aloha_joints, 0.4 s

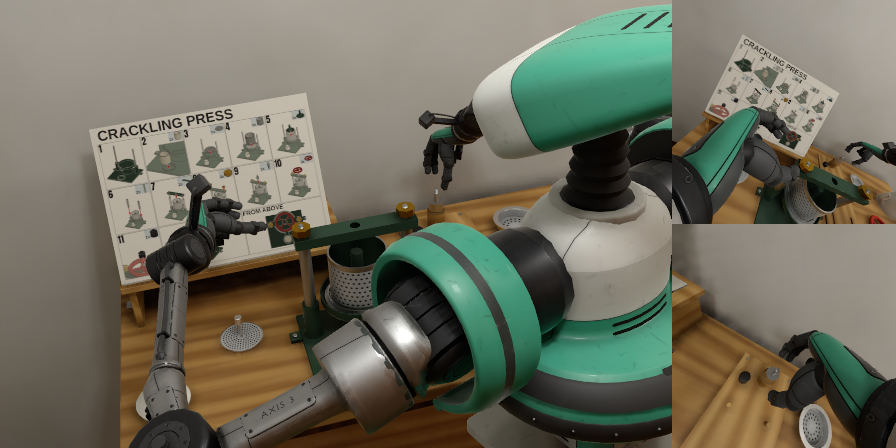R joints 66 47 -65 75 50 -58 52, 651 -288 158, 4 16 -99, 95 -30 -1, 56, tips 14 11 124, 24 82 125, 7 82 126, -10 40 66, -22 40 59. L joints 23 71 -21 111 100 -30 46, 528 209 322, 15 -89 -43, -99 -17 0, 53, tips 14 -13 125, 23 -80 126, 6 -81 126, -10 -40 66, -21 -39 60. Torso joints 311. Base. Camera -428 589 977, 72 -41 -56, -54 -84 -7
[0.409, 1.237, -0.362, 1.938, 1.748, -0.519, 0.797, 0.55, 0.014, -0.013, 0.125, 0.023, -0.080, 0.126, 0.006, -0.081, 0.126, -0.010, -0.040, 0.066, -0.021, -0.039, 0.060, 1.157, 0.812, -1.138, 1.314, 0.877, -1.006, 0.904, 0.58, 0.014, 0.011, 0.124, 0.024, 0.082, 0.125, 0.007, 0.082, 0.126, -0.010, 0.040, 0.066, -0.022, 0.040, 0.059, 0.311, 0.000, 0.000, 0.000]

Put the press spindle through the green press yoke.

[0.408, 1.237, -0.361, 1.937, 1.751, -0.519, 0.794, 0.55, 0.014, -0.013, 0.125, 0.023, -0.080, 0.126, 0.006, -0.081, 0.126, -0.010, -0.041, 0.066, -0.021, -0.039, 0.060, 1.153, 0.755, -1.132, 1.162, 0.888, -0.935, 0.847, 0.58, 0.015, 0.011, 0.124, 0.024, 0.082, 0.125, 0.006, 0.082, 0.126, -0.010, 0.040, 0.065, -0.021, 0.040, 0.059, 0.311, 0.000, 0.000, 0.000]
